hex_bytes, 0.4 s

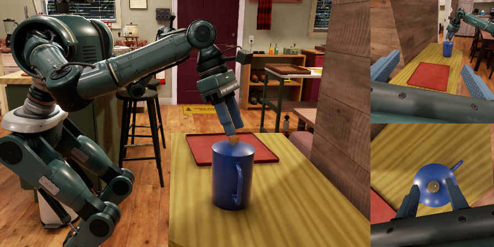R 110 214 666, 37 91 -19, -46 0 -89, 46. L -8 59 1329, 38 7 -92, -90 24 -36, 110. Base. Camera 399, 0 30 95, 100 -1 0

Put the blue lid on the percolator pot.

7948044977F77EE7FA33A800800800800800800000800800800
